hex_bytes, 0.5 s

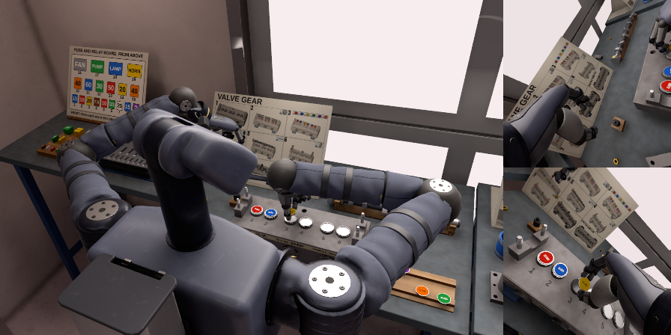R 42 736 824, 1 100 0, 29 0 96, 24, tips 15 27 125, 24 66 126, 7 67 125, -10 42 58, -22 41 52. L -125 673 1032, -1 100 0, -90 0 -43, 40, tips 14 -19 124, 24 -75 125, 6 -74 125, -10 -40 66, -21 -39 60. Base. Camera 874, -5 58 81, 100 8 0

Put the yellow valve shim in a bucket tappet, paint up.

7FA80A8BC7F281681CE7580080080080080080080080080080080080080080080080080080080080080094B800800800800800800800800800800800800800800800800800800
